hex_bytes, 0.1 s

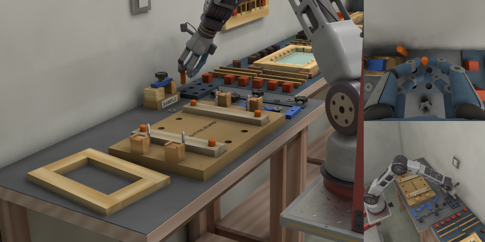R -3 482 1823, -42 87 27, 53 -1 85, 11, tips 18 -12 146, 18 14 146, -18 4 142, -18 -5 142. Base. Camera 531, -2 34 94, 100 5 0

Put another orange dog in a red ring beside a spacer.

7876FF7848397E4779FFF800800800800800800800800800800800800800800800
